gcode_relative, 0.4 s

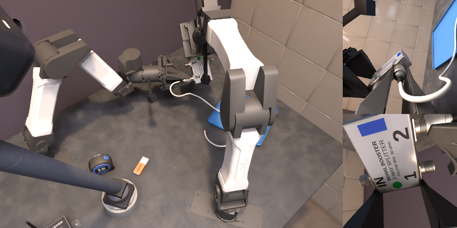R 467 -104 198, 60 32 -73, -49 87 -3, 59. L 389 -90 152, 34 -94 4, 0 -4 -100, 19. Camera -240 -221 783, 60 17 -78, 28 -96 0

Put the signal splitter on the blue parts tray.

T1 G91 G1 X1.1 Y-0.1 Z0.6 A-0.1 B-0.3 C0.0 S49.4
T2 G91 G1 X1.8 Y0.2 Z-0.9 A24.7 B-35.4 C-5.9 S8.8
